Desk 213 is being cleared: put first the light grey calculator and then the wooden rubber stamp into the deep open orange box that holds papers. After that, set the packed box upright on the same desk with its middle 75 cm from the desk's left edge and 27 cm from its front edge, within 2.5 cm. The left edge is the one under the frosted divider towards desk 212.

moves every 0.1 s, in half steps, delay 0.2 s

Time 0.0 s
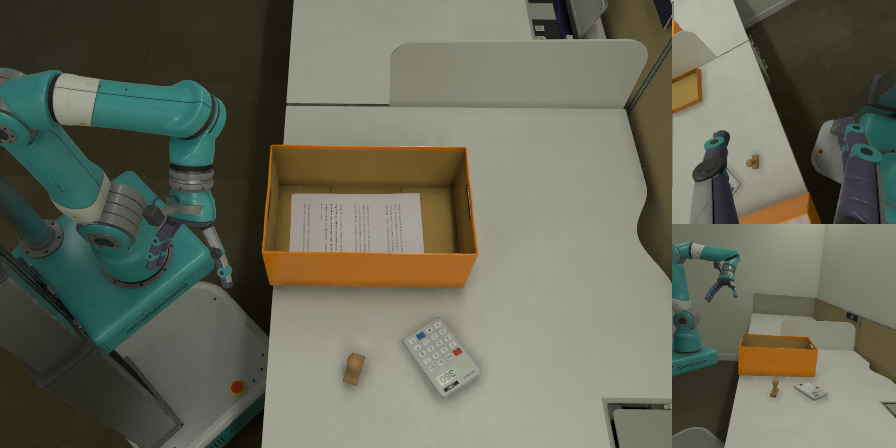C561 R446705345490573432409520535106t500437622i510562623m490562623e386667389

hold
R509504500501496502500
R521512501502490508500
R539520503502480513500
R553528504502474517500
R562532504502470519500
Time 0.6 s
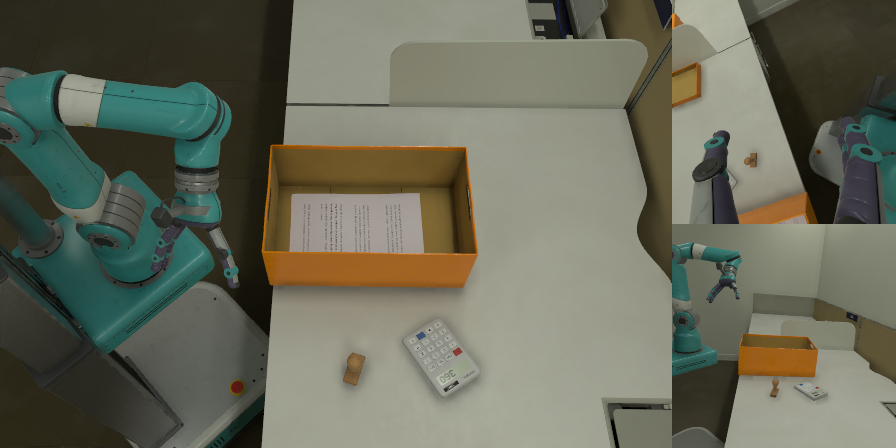C561 R448707345491573433406517531106t500437622i510562623m490562623e387667389

R566536504505466520500
R571538504505466520500
R571538506504466518500
R576540506503464516500
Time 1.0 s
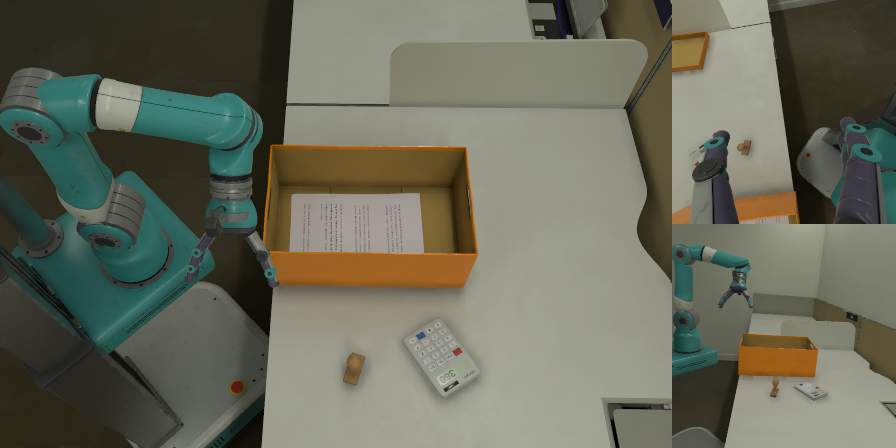C561 R462714346495574433400502509106t500437622i510562623m490562623e397666388

R580542506505464515500
R582544505507464514500
R587544505506462513500
R588546504504462509500
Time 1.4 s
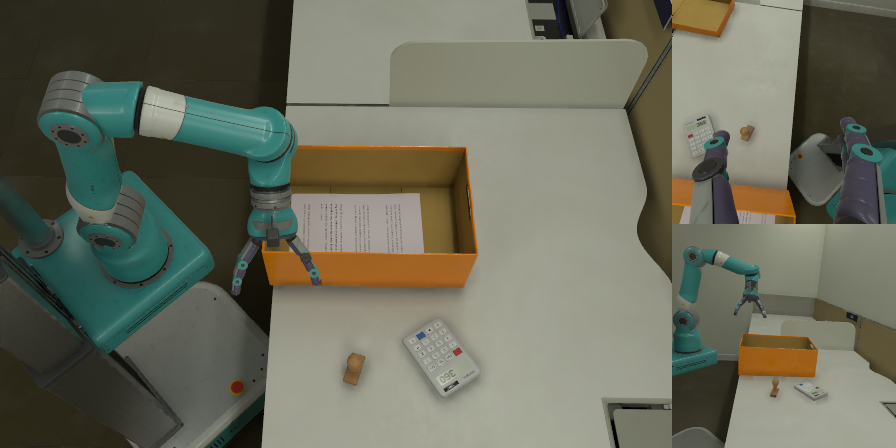C561 R478722347502576435402489485106t500437622i510562623m490562623e410667388

R591548505503462507500
R593550504505460506500
R596550505504460505500
R597550504504460503500
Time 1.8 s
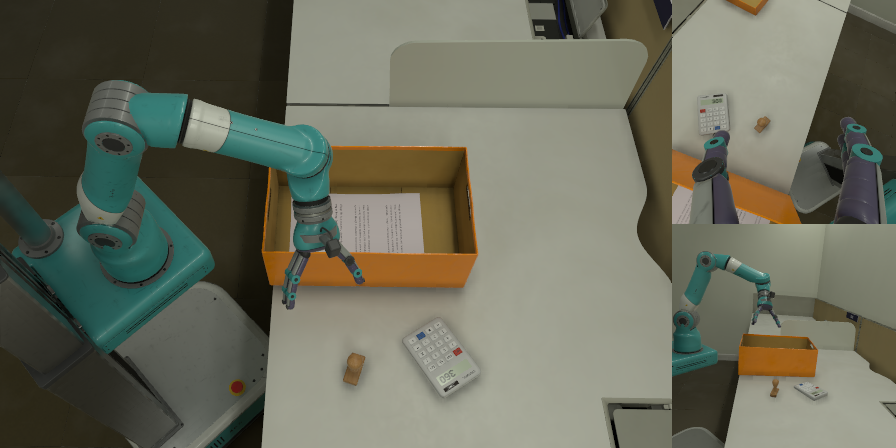C561 R497732348512578439410483459106t500436622i510562623m490562623e424670387

R598552506503460501500
R598552506502462499500
R597552504501462497500
R597552504499462494500
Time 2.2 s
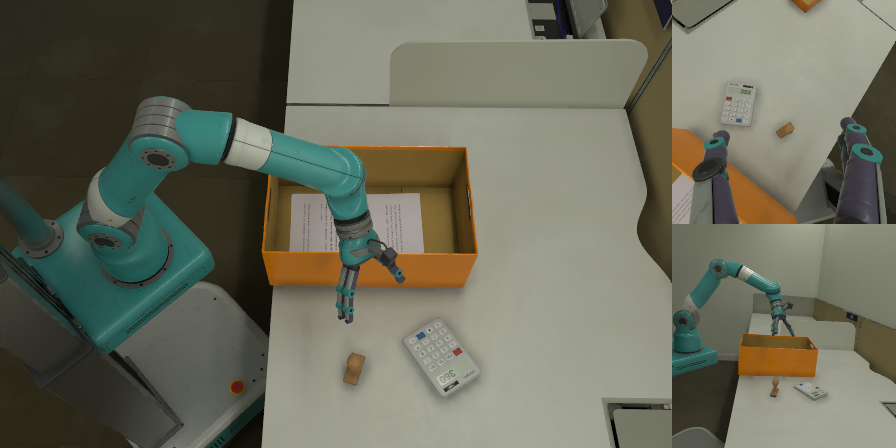C561 R517743350526580446426481436106t500436622i510562623m490562623e438677385

R596554505498462492500
R593558504497464493500
R588566502497464493500
R577578503497464495500
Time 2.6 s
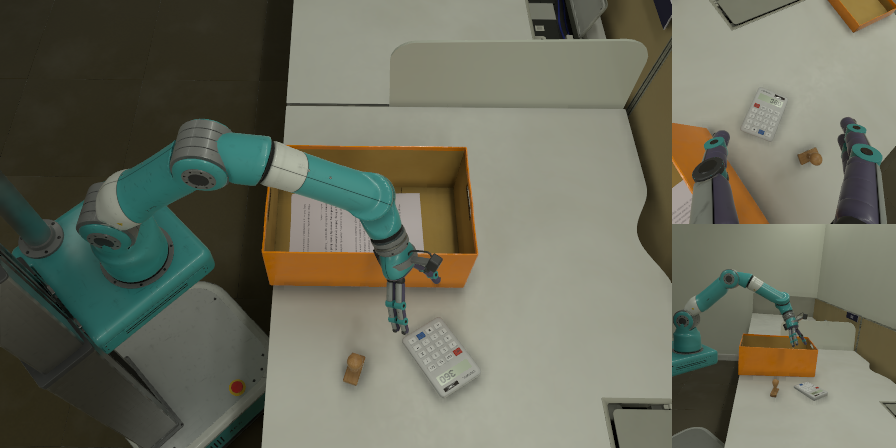C561 R537755351540579455444482419106t500436622i510562623m490562623e451687383

R563588503496466497500
R547598502496468500500
R530604499496468502500
R517606498496470502500
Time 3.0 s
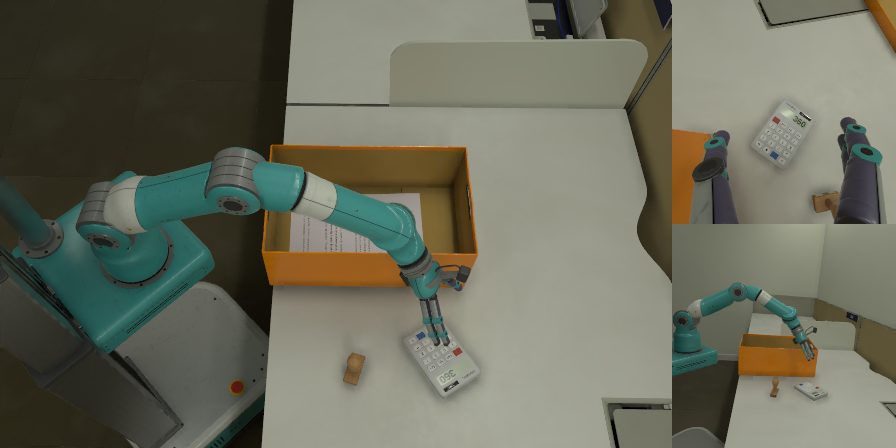C561 R552772352551578464465480408106t500436622i510562623m490562623e461701381

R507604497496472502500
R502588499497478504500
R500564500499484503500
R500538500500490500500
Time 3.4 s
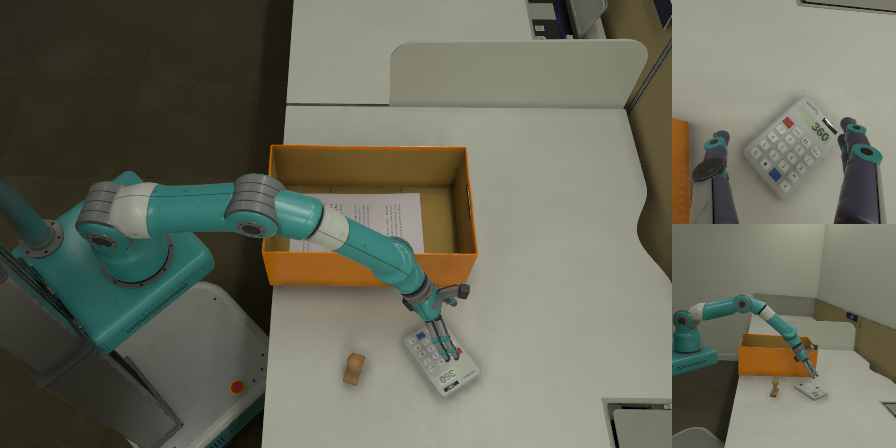C561 R556794352556578473485477404106t500436622i510562623m490562623e467715377

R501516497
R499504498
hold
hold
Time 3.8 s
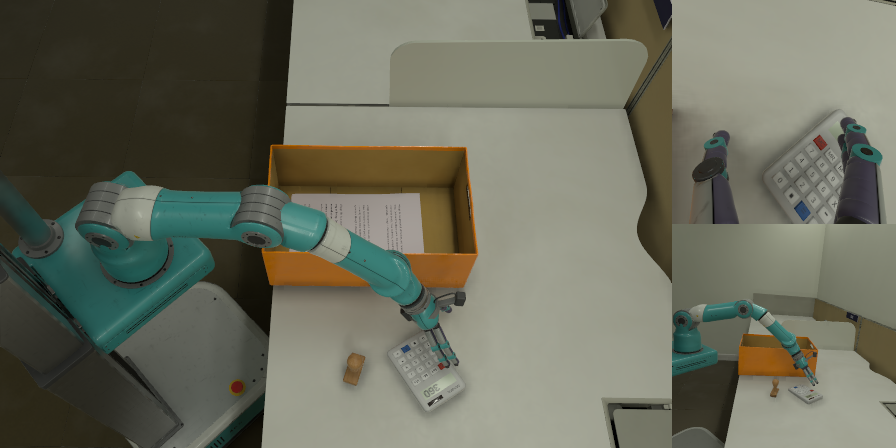C561 R556800352557579476491477403106t500436622i510562623m490562623e469720376

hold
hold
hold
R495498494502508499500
